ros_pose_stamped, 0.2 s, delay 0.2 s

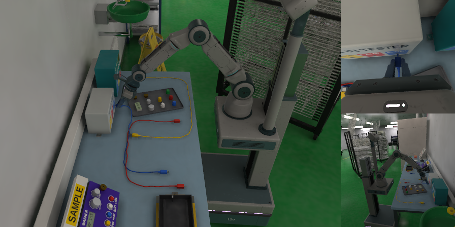R 696 52 53, 48 4 -87, 7 -100 0, 16. Base. Camera 386 1335 1052, 2 -78 -63, -100 -5 3
pose: {position: {x: 0.6958, y: 0.0521, z: 0.0527}, orientation: {x: -0.968, y: -0.034, z: -0.250, w: 0.010}}
gripper: {position: 0.0159}
base: {forward: 0.0000, left: 0.0000, turn_left: 0.000}

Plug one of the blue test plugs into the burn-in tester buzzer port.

pose: {position: {x: 0.7064, y: 0.0532, z: 0.0512}, orientation: {x: -0.967, y: -0.034, z: -0.251, w: 0.010}}
gripper: {position: 0.0000}
base: {forward: -0.0001, left: 0.0000, turn_left: 0.000}
